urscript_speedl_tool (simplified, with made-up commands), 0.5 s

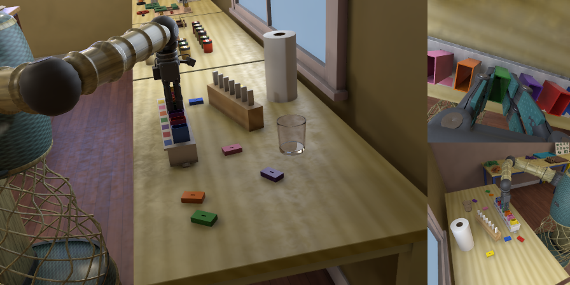R -175 501 1278, 0 100 1, 16 1 -99, 24. Camera 604, -5 45 89, 99 11 0

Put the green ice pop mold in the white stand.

speedl(in_tool([0.002, -0.001, 0.008, 0.00, 0.00, 0.00]), a=5)
rq_move(156)
